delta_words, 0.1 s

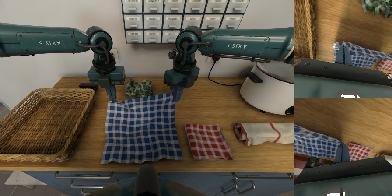R 114 318 356, 0 100 0, 87 0 49, 0. L -132 320 362, 0 100 0, 100 0 1, 1. Base. Head 0 42. Camera 1358, 0 67 74, 100 0 0

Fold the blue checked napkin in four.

R right 1 down 1 near 8 ccw 1 close 1 L right 2 down 1 near 10 close 1 B500500500
